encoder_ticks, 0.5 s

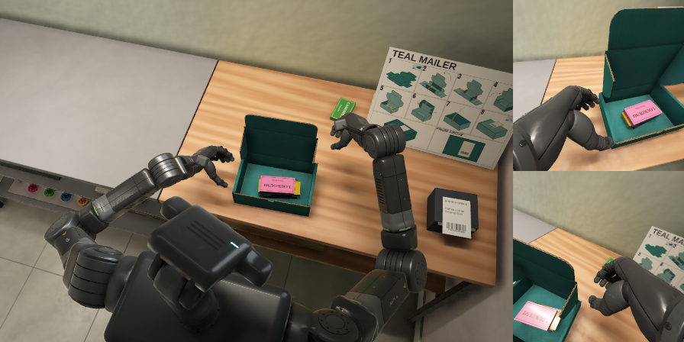R joints 51 28 -23 96 52 -85 33, 565 -151 1002, -5 42 -91, 99 12 0, 27, tips 15 26 124, 21 68 125, 4 68 125, -12 68 122, -27 70 110. L joints 24 45 -32 125 39 -65 70, 444 133 901, 5 -57 -82, -99 -14 3, 72, tips 15 -3 125, 21 -91 126, 4 -91 125, -13 -91 121, -27 -93 108. Torso joints 296. Base. Camera -85 -153 1969, 45 16 -88, 28 -96 -4
2626,2364,1785,3136,2640,1077,2423,27,15,26,124,21,68,125,4,68,125,-12,68,122,-27,70,110,2325,2562,1688,3466,2489,1305,2848,72,15,-3,125,21,-91,126,4,-91,125,-13,-91,121,-27,-93,108,296,0,0,2048

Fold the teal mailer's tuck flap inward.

2671,2300,1738,3190,2573,1050,2512,27,15,26,124,21,67,125,4,69,125,-12,68,122,-27,70,110,2325,2509,1653,3411,2438,1330,2836,72,15,-4,124,22,-91,125,4,-91,125,-13,-91,121,-27,-93,108,296,0,0,2048
